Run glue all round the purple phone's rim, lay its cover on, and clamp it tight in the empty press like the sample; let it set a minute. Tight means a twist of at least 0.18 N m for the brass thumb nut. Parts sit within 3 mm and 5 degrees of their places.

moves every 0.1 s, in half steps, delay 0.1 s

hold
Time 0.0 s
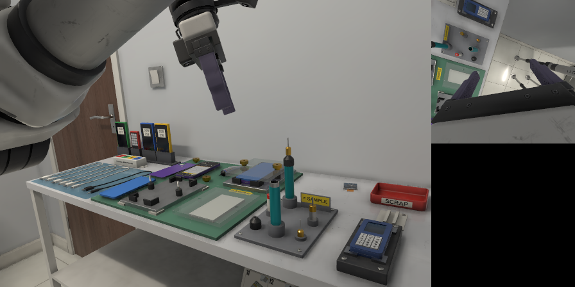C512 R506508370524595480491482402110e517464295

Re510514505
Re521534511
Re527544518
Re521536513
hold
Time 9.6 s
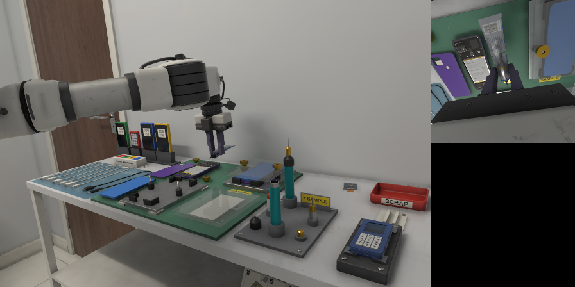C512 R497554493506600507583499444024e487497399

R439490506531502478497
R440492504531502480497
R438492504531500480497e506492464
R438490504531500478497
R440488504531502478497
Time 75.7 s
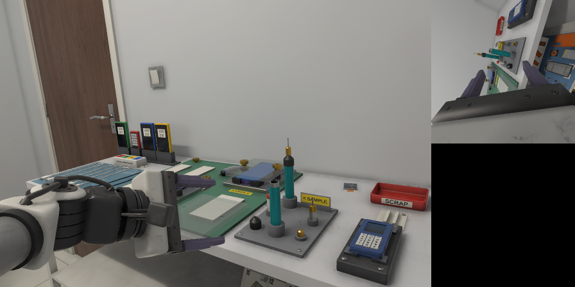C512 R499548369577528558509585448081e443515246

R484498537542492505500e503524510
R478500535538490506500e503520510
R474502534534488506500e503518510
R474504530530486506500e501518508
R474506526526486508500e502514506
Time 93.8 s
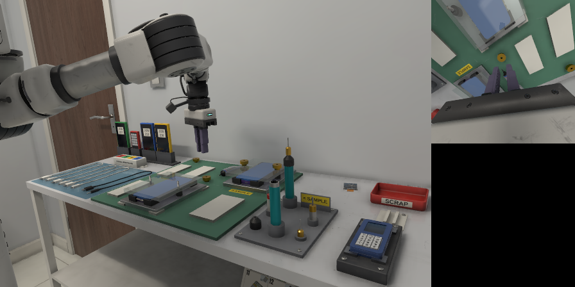C512 R488550479500600500444500583015e486481388

R502530498500496500500
R504548498500494500500
R504558496500492500500
R502560496500492500500
R504552498500494500500
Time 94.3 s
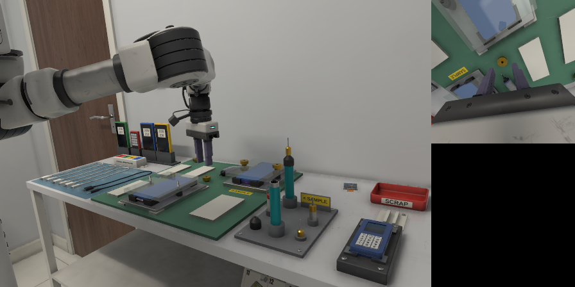C512 R489560478500600500440500580038e487486389

R502542500500496500500
R502532500
R500526500
R500522500
R500514500
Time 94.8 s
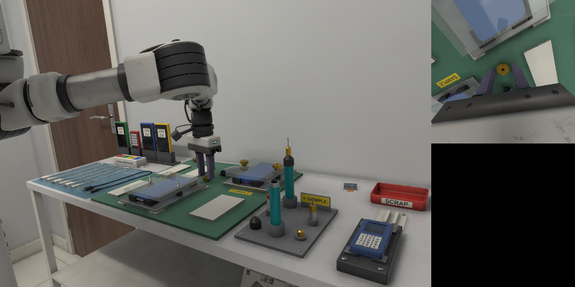C512 R490570478500600500438500579038e488492389

hold
hold
hold
R500500500500500500462
hold
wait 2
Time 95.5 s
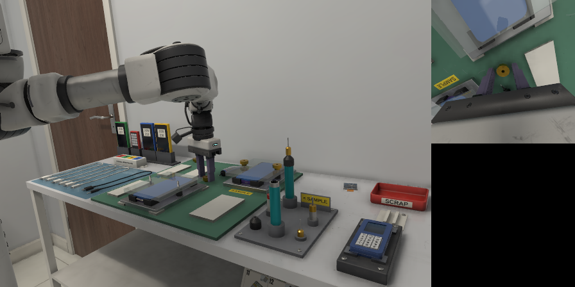C512 R490571478500600500438500579038e488493390

hold
hold
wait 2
R500484500
R500464500
R498438496
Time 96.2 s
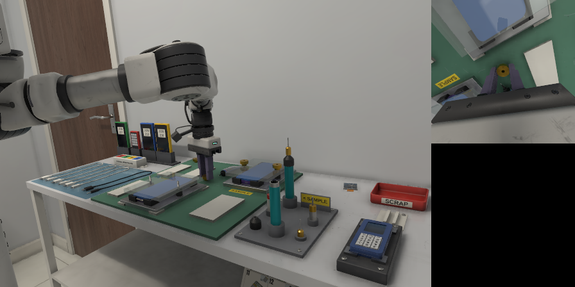C512 R490569478500600500438500579025e488492390

R493424488
R478430465
R462450439
R453470425
R447484418
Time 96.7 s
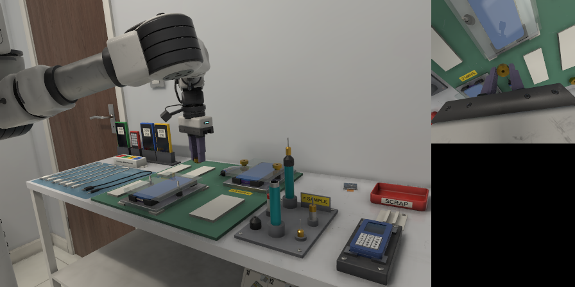C512 R484553469500600500438500579025e485482381

R447492416
R449496421
R458502435
R471510454
R485518477
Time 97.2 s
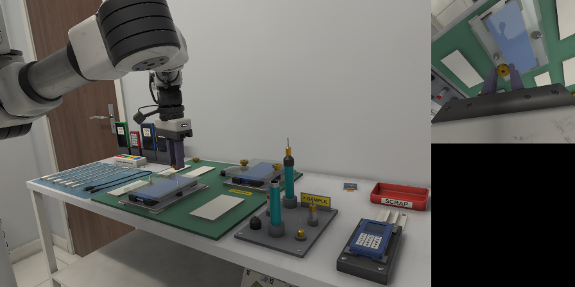C512 R471552449500600500438500579025e479479361

R495522492500500500500
R498516500
R500508500
hold
hold
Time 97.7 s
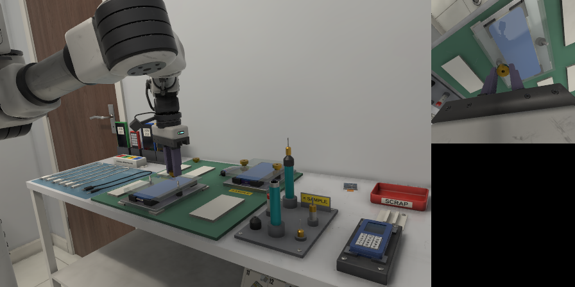C512 R470556447500600500438500579025e478480358

hold
R506504496
R511506491
R511508491
R509508493
R504510496
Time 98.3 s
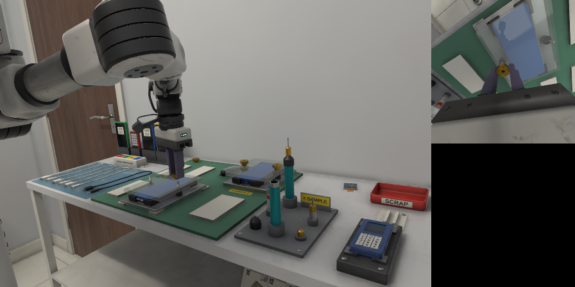C512 R472557446500600500438500579025e477481357

R502510498
R500510500
R500510502
R500508500
R500502500
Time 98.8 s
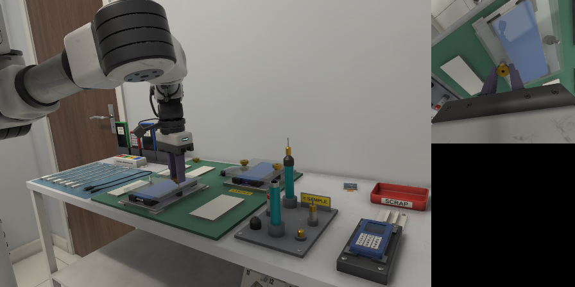C512 R473560445500600500438500579025e478482357

hold
hold
R500506500
R500512500500508500500
R500510500500546500500
R500506500500586500500
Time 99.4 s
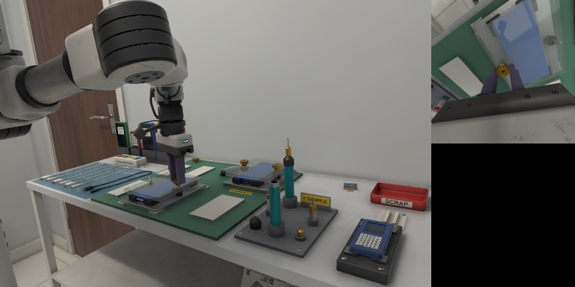C512 R472561445500600500440500580025e478483357

R500506500500608502500
R500506500500612502500
R500506500500612502500
R500506500500612502500
R500506500500614502500
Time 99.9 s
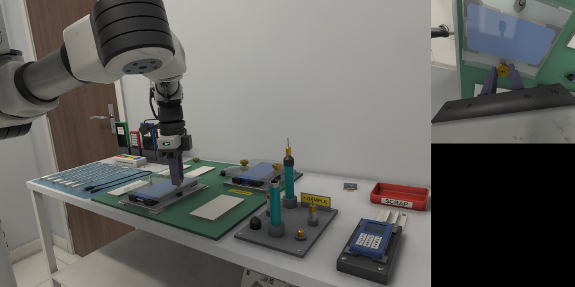C512 R472561445500600500526500596025e477479358

R500506502500614502500
R500506502500612502500
R500506502500612502500e500492506
R500506502500614502500e504518496
R500506502500614502500
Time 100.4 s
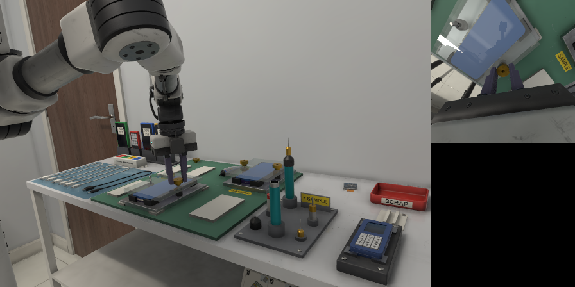C512 R472561445500600500596500527025e477475359

R500506502500612502500
R500506502500612502500
R502506502500612502500e502500502
R502506502500614502500e507528492
R502506502500614502500
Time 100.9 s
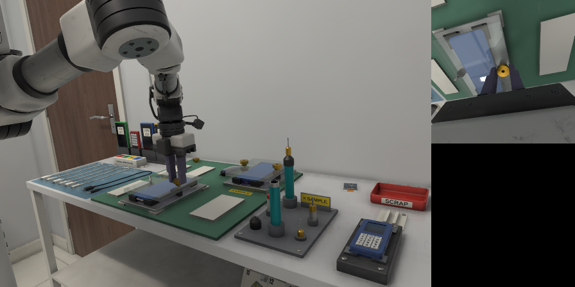C512 R472561445500600500573500432025e477474359

R502506502500612502500
R502506502500612502500
R502506500500614500500e498490502
R502506500500614500500e504520494
R502506500500612502500e506528494
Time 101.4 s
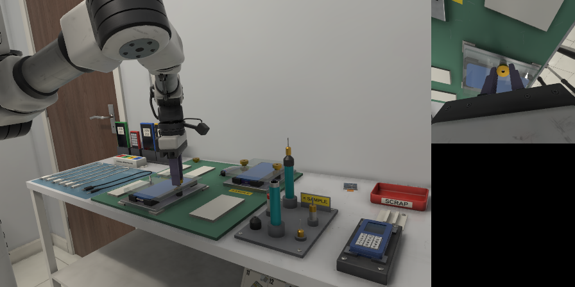C512 R472561445500600500479500402025e476474359

R502506500500612502500
R502506500500606500500
R502506500500568500500
R500506500500526500500
hold
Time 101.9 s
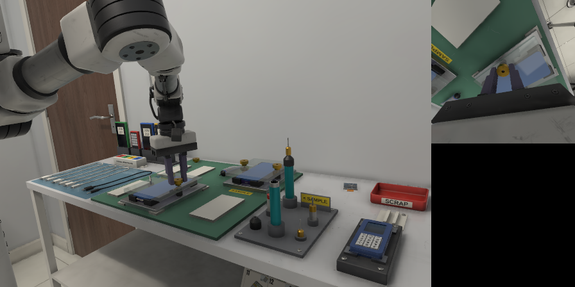C512 R472561445500600500411500455025e477475359

hold
R502506500500502500510
R502506500500502500508
hold
hold
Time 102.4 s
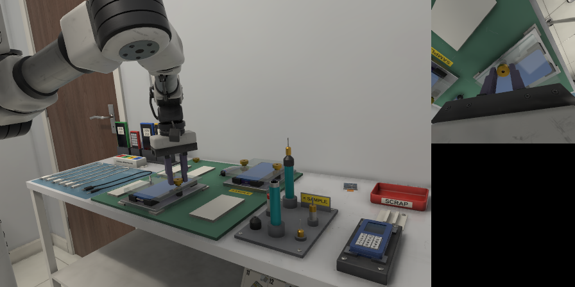C512 R473562445500600500409500458034e477475359

R500500500500492500500
R498500500500454500500
R500500500500412500500
R500500500500392498500
R500500500500390498500e504522494
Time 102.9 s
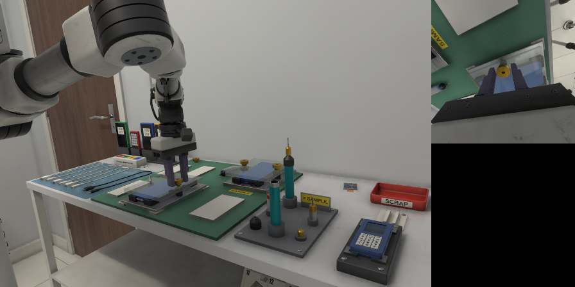C512 R473562445500600500435500424033e477476359

R500500500500390498500
R500498500500388500500
R500498500500388500500
R500500500502388498500
R500500500502388498500
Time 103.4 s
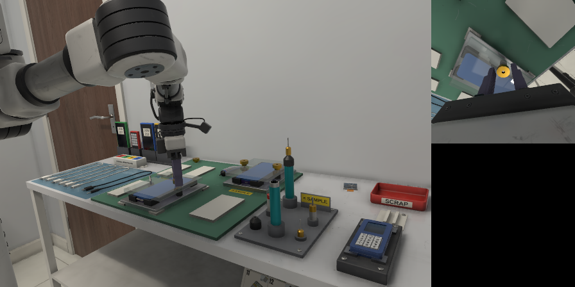C512 R473562446500600500532500405033e478481358

R500500500500388498500
R500500500500390498500e502518498
R500500500500390500500
R500500500500388500500
R500500500500388498500
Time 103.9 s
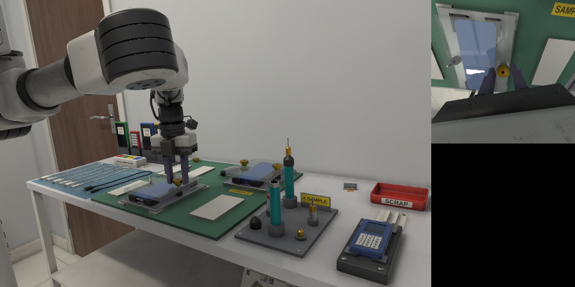C512 R473562445500600500598500478033e478485356

R500500500500388498500
R500500500500388500500
R500500500500390500500
R500498500502390498500
R500498500502388498500
